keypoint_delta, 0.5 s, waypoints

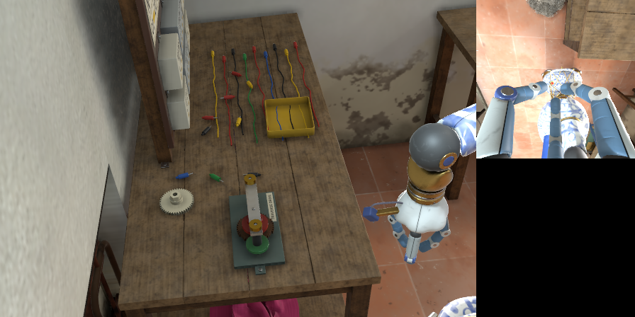R 258 817 627, 1 100 1, 40 -1 92, 23, tips 0 -23 144, 15 9 143, -15 9 143. Base. Camera 1037, -6 67 74, 100 8 0

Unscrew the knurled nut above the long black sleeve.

R466534442465500504531500493t500494503i509505504m491505504
